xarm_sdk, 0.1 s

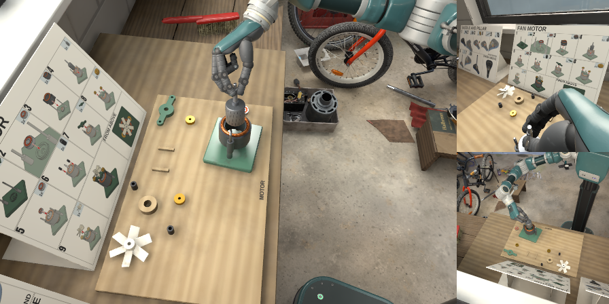R 528 -206 200, -34 59 -73, 86 52 1, 2, tips 14 38 124, 23 54 125, 7 56 125, -10 42 56, -22 42 51. Camera 365 280 721, 19 -53 -83, -93 -37 3
arm.set_servo_cartesian([527.9, -205.8, 199.8, 179.2, -42.7, 121.6])
arm.set_gripper_position(14)
arm.move_thumb(14.4, 38.2, 124.1)
arm.move_index(22.9, 54.1, 125.3)
arm.move_middle(6.9, 55.6, 125.0)
arm.move_ring(-10.0, 42.2, 55.9)
arm.move_little(-21.9, 41.8, 50.7)

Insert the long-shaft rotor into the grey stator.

arm.set_servo_cartesian([526.9, -206.5, 194.0, 179.0, -42.7, 123.1])
arm.set_gripper_position(3)
arm.move_thumb(17.2, 58.7, 115.7)
arm.move_index(21.3, 45.8, 122.0)
arm.move_middle(5.8, 45.6, 120.1)
arm.move_ring(-10.5, 41.7, 56.4)
arm.move_little(-21.4, 41.3, 50.9)
